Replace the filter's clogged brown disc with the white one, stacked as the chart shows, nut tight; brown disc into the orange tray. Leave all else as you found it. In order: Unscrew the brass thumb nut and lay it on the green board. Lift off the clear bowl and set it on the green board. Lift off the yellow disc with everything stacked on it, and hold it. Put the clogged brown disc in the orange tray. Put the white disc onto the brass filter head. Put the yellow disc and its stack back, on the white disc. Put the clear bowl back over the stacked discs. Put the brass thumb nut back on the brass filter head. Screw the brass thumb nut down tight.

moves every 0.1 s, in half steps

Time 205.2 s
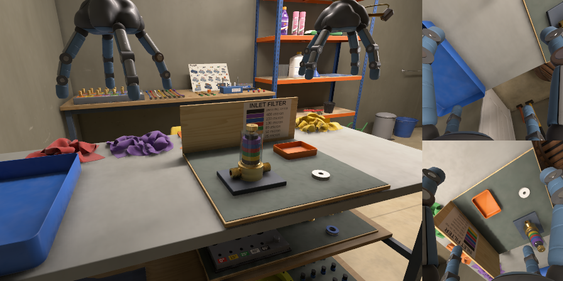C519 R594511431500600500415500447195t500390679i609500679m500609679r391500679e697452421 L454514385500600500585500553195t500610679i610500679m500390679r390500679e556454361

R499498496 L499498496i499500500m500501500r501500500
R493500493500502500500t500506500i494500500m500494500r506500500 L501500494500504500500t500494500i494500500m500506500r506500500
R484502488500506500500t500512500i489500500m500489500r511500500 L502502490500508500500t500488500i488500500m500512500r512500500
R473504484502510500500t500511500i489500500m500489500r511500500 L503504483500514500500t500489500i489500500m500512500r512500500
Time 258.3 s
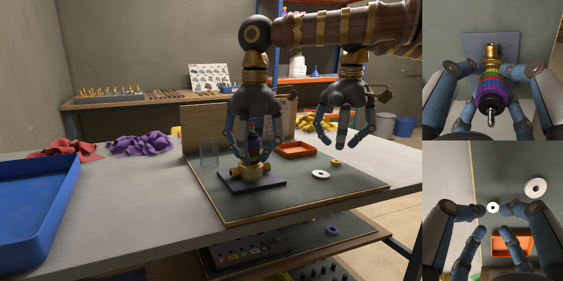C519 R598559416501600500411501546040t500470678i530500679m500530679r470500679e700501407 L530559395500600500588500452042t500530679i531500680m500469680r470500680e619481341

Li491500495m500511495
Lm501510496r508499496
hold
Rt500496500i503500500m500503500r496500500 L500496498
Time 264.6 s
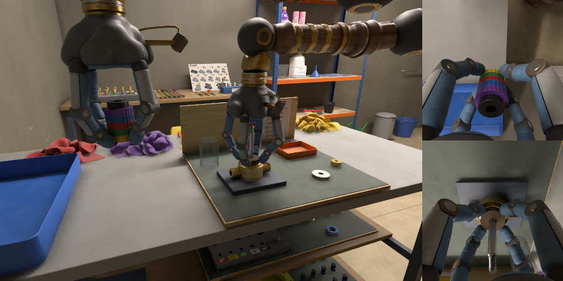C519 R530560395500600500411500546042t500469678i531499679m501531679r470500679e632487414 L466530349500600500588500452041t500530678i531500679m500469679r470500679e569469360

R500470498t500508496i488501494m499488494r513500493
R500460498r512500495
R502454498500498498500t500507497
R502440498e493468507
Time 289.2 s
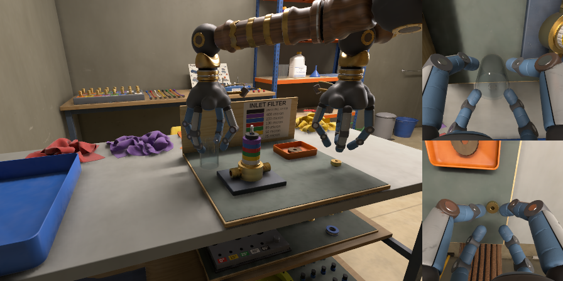C519 R598561416500600500592500461040t500470679i530500679m500530679r470500679e695454421 L502560420500600500588500452070t500545679i545500679m500455679r456500679e585478356

L497498496
hold
Lt500497500i497500500m500502500r503500500
Lt500491500i491500500m500508500r509500500
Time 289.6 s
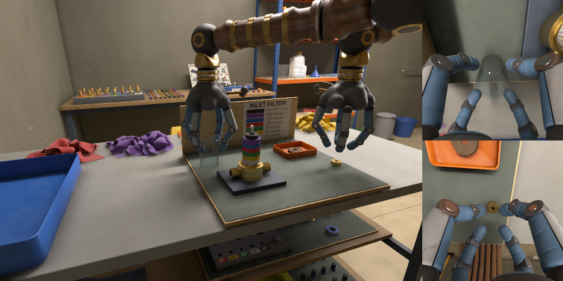C519 R598561416500600500592500461040t500470679i530500679m500530679r470500679e695454421 L502560420500600500588500452067t500543679i544500679m500456679r457500679e584478356

L499498496502500500500t500488500i487500500m500511500r513500500
Lt500488500i487500500m500511500r513500500
Lt500497500i494500500m500508501r506500500
Lt500497498i494500497m500504498r506500497
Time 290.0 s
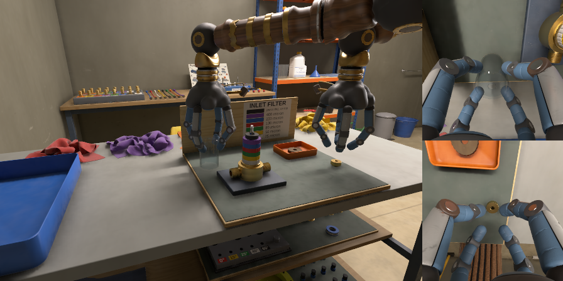C519 R598561416500600500592500461040t500470679i530500679m500530679r470500679e695454421 L502560419500600500588500452054t500536680i537500681m500463681r464500681e585478356

L500498498t500494496i489500494m500509495r510500494
L500486498t500490495i486500493m500511493r514499493
L499468496t500491496i487500494
L501458496r513500494
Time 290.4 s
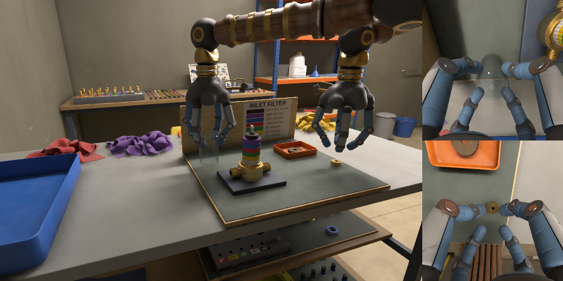C519 R598561416500600500592500461040t500470679i530500679m500530679r470500679e695454421 L502557420500600500588500452052t500535679i536500679m500463678r464500679e585476356

L501452496
L500440498e497468507
L500428498e495460509
L499412496e497454509
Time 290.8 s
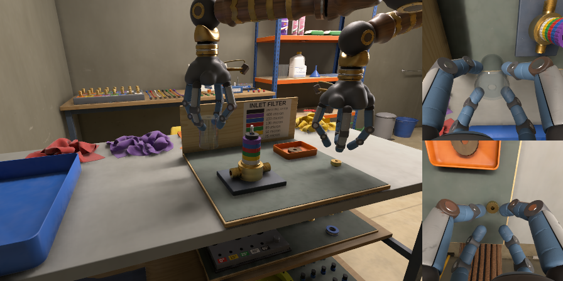C519 R598561416500600500592500461040t500470679i530500679m500530679r470500679e695454421 L502542419500600501588500452052t500535679i536500679m500463678r464500679e587469357

L501400494e501452506
L510396486e507450505
L524406474e524456498
L546430456e551472488
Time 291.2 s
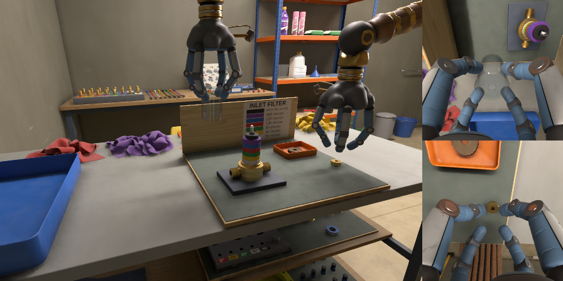C519 R598561416500600500592500461040t500470679i530500679m500530679r470500679e695454421 L506520416500600501588500452052t500535679i536500679m500463678r464500679e591459357

L566458441e572490479
L573482436e579504472
L569498437e574514468
L558506444e562516470
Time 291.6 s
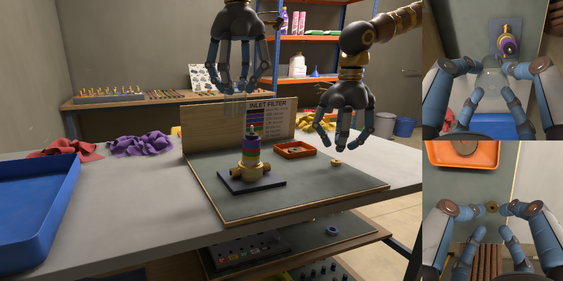C519 R598561416500600500592500461040t500470679i530500679m500530679r470500679e695454421 L522517402500600502588501452052t500535679i536500679m500463678r464500679e610458351

L547508452e551510474
L535506464
R500498498 L524502474
L515502481
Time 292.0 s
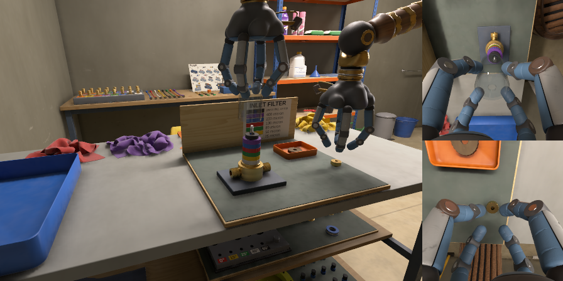C519 R598561416500600500592500461040t500470679i530500679m500530679r470500679e695454421 L529518396500600501588500452052t500535679i536500679m500463678r464500679e619460346

L508502489
L503500493
hold
L499498496
Li487502494m501511496r513500495
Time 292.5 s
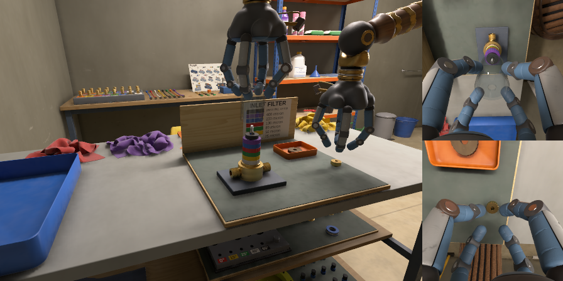C519 R598561416500600500592500461040t500470679i530500679m500530679r470500679e695454421 L530518395500600500588500452052t500535679i536500679m500463678r464500679e620460345

R500500498 L499500496
R500514498 L499516496
R499532496 L499534496
R499544496 L500542498
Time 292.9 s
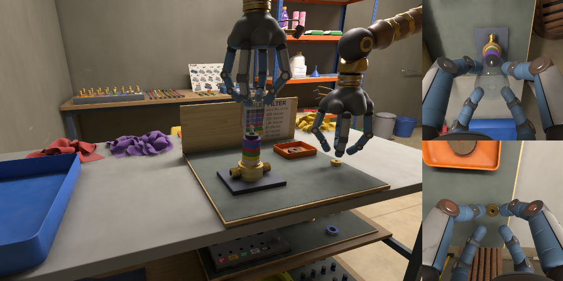C519 R598565416500600500592500461040t500470679i530500679m500530679r470500679e694457421 L530522395500600500588500452052t500535679i536500679m500463678r464500679e620463345

R500544498e494526499 L500542498e500522498
R499536496e494520499 L499544496e500520498
R500524498 L499544496500500500500e496524499
R500516498 L499548496e497528496
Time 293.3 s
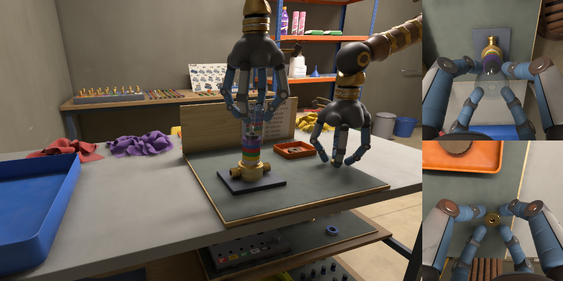C519 R598573416501600500592499461040t500470679i530500679m500530679r470500679e693462421 L530534395500600500588500452052t500535679i536500679m500463678r464500679e620468344

R499510496 L499550496e495528497
L500542498e497524496
L499534496e494522499
L500528498e496518499
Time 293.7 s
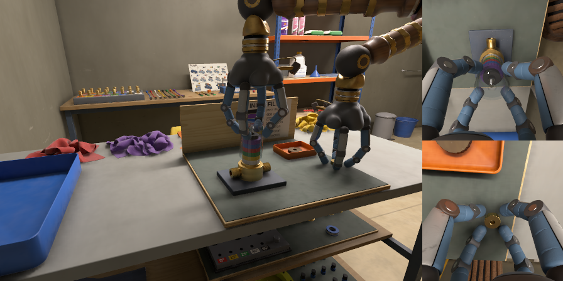C519 R598574416500600500592500461040t500470679i530500679m500530679r470500679e693463421 L530543395500600500588500452052t500535679i536500679m500463678r464500679e620473343

L499526496e496514499
L499518496
L498510498i487500495m500511496r513501495
hold
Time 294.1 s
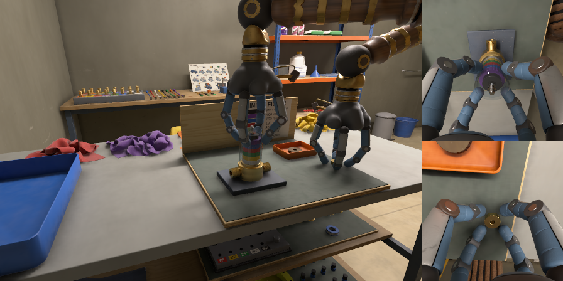C519 R598574416500600500592500461040t500470679i530500679m500530679r470500679e693463421 L530547395500600500588500452052t500535679i536500679m500463678r464500679e620475342

L499500496
R500498498
hold
Rt500502500i497500500m500497500r503500500 Lt500494497i490501496m500508497r510500496
R500498498500500502500t500508500i491500500m500491500r509500500 L500498498500500502500t500498499i497500499m500503499r503500499
Rt500512500i487500500m500488500r513500500 Lt500501500i501500500m500499500r499500500
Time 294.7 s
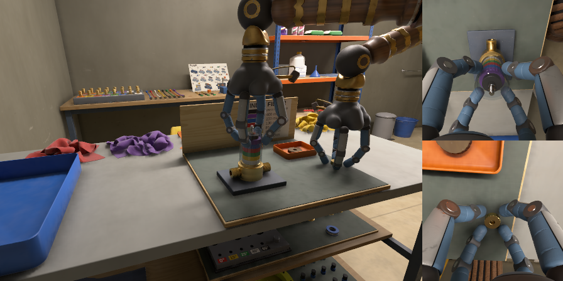C519 R598574416500600500592500461035t500473679i528500679m500527679r473500679e693463421 L530548395500600500588500452053t500536679i537500679m500463678r464500679e620476342

Rt500512500i488500499m500489499r512500499 Lt500501500i501500500m500499500r499500500
Rt500503498i494500497m500494497r506500497 Lt500502500i502500500m500498500r498500500
Rt500505495i491500493m499489493r510500493 L499498496t500502500i502500500m500498500r498500500
R499498496t500509493i486500490m499484490r515500490 L499496496t500506500i505500500m500494500r494500500
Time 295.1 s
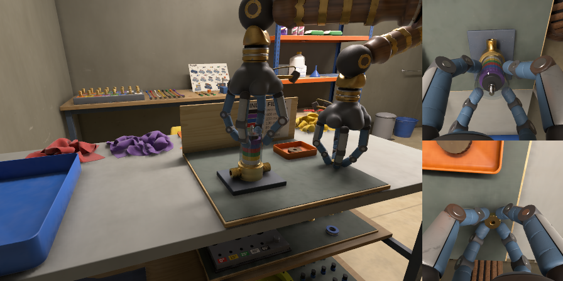C519 R598574416499600500592501461023t500479679i521500680m501521680r479500680e693463421 L530548395499600500588500452057t500538679i539500679m500461678r462500679e620476342

R499482496500498500500t500509495i486501492m499486492 L499486496t500507500i506500500m500494500r494500500
R500466498i487501494r514500493 L499476496m500496500
R500458498500496500500 L500472498
R499454496 L500468498
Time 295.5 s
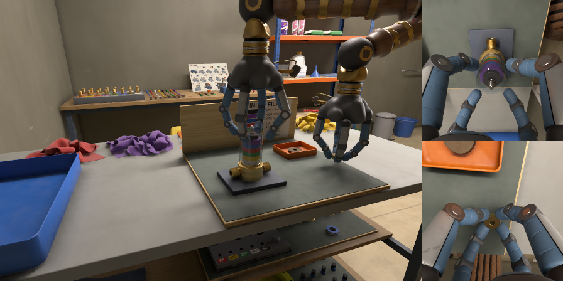C519 R598569416499600500593501462022t500479678i520499678m500520678r479499678e694459421 L530543395499600500588501452070t500545679i544500679m500455678r456500679e620474342

R499442496500496500500 L499454496
R500428498500494500500 L495438493e496464511
R498412498500494500500e504442499 L472438478e481464519
R495402495500494498500 L445450458e467478523
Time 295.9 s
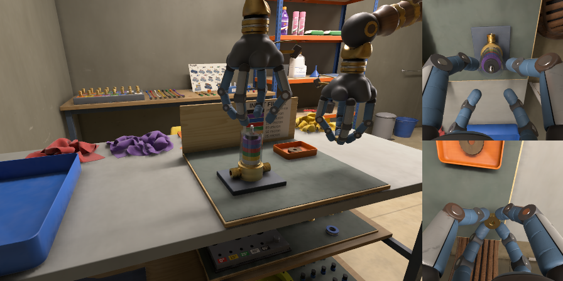C519 R598553416499600500594501466022t500479678i520499678m500520678r479499679e696449421 L527532393499600500588501452070t500545679i545500679m500455678r456500679e620467344

R478400491500496498500 L424472443e454490527
R459408484500496500500 L415492436e446500529
R438426477500494500500 L413502435e441508527
R419444472500494498500 L415502434e437510526
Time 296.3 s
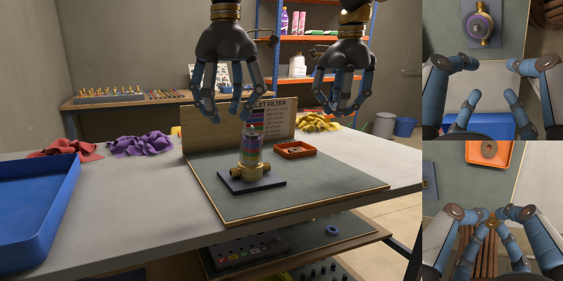C519 R590534413499600500595501470022t500479678i520500678m500520678r479499679e690437422 L509528380500600500588500452070t500545679i545500679m500455678r456500679e609467350

R408466470500496498500 L415500434e431506527
R402482469500496500500 L415500436e429508525
R402490467500494500500 L415500436e425506524
R401496465500494502500 L417500434
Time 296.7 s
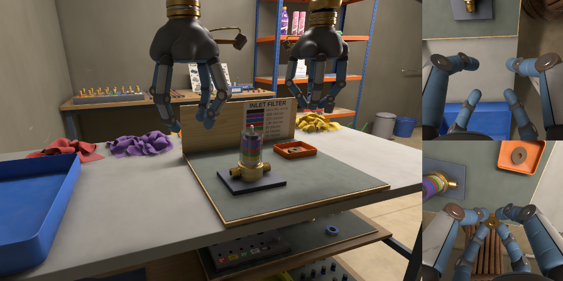C519 R568529407500600500596500473022t500479678i520500678m500520678r479499679e668436424 L490529367500600500588500452070t500545679i545500679m500455678r456500679e594467356

R401500465500496502500e399518499 L419500436
R404500466500496500500e398510494 L424500441
R408500468500494500500e401514489 L433500448
R412500469500494502500e415516487 L445500456
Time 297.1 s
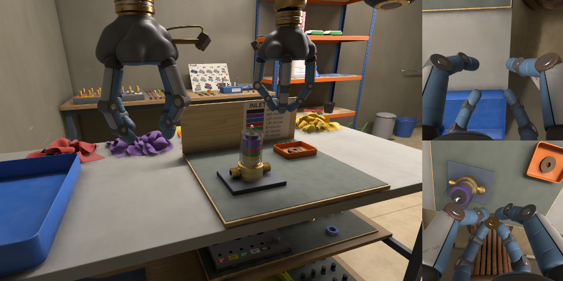C519 R547529400501600500597499477022t500479678i520500678m500520678r479499679e646439423 L473529354500600500588500452070t500545679i545500679m500455678r456500679e577468359

R425498473e427510485 L461498468
R440498479502496502500 L474498478
R457502484502494502500 L484496486
R470508486500494502500 L490498489
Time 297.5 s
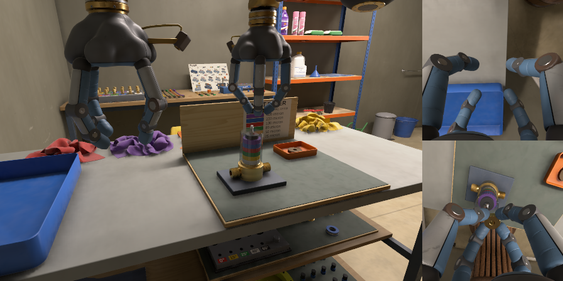C519 R532530396500600500598500481022t500479678i520500678m500520678r479499679e632441420 L466529349500600500588500452070t500545679i545500679m500455678r456500679e570469360

R483516493500496502500
R493522495500496502500
R500518498500496502500
R500510498
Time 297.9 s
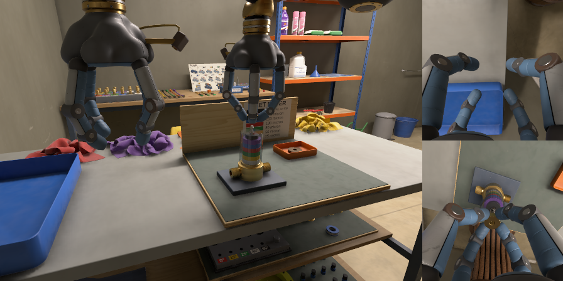C519 R530534395500600500599500484022t500479678i520500678m500520678r479499679e629444419 L466529349500600500588500452070t500545679i545500679m500455678r456500679e569469360

hold
R502498498500498500500
hold
hold
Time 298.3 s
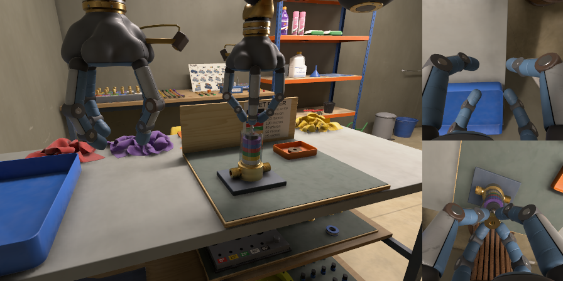C519 R530534395499600500599501485022t500479678i520500678m500520678r479499679e629445419 L466529349500600500588500452070t500545679i545500679m500455678r456500679e569469360

hold
Ri488500493
hold
R502500498 L502498500
hold
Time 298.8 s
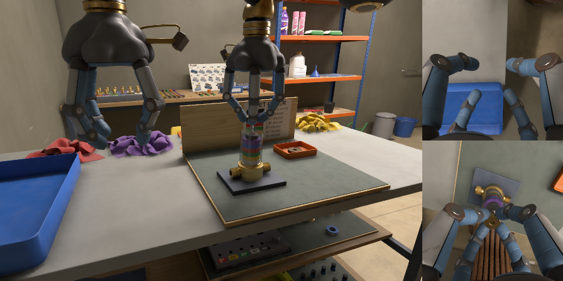C519 R530535395499600500599501485021t500479678i520499678m500520678r479499679e630445420 L466529349500600500588500452070t500545679i545500679m500455678r456500679e569469360

R502498498
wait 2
R502506500e496500499
R502512500
R502514498502500498500
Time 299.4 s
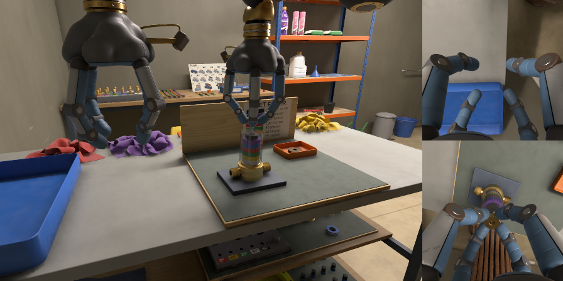C519 R530536395499600500599501485021t500479678i520499678m500520678r479499679e629444419 L466529349500600500588500452070t500545679i545500679m500455678r456500679e570469360

R502514498
R502510498500500500500
R502506498
hold
